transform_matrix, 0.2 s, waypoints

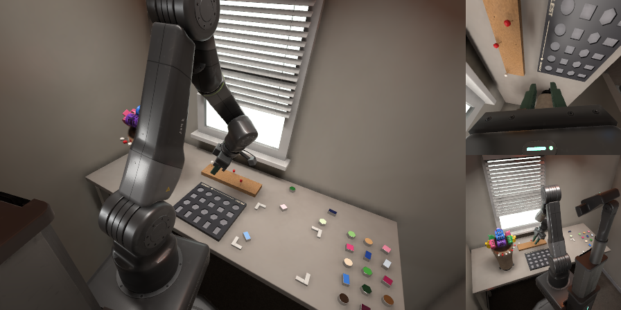R 444 -48 149, 17 45 -88, -98 3 -17, 28. Base. Camera -204 -259 672, 81 18 -56, 26 -96 6
matrix: 0.054 -0.984 0.168 0.444 -0.893 0.028 0.449 -0.048 -0.447 -0.174 -0.878 0.149; gripper: 0.028
base: 0.000 0.000 0.000

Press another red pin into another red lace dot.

matrix: -0.046 -0.982 0.186 0.474 -0.834 0.140 0.534 -0.080 -0.550 -0.130 -0.825 0.131
base: 0.000 0.000 -0.001
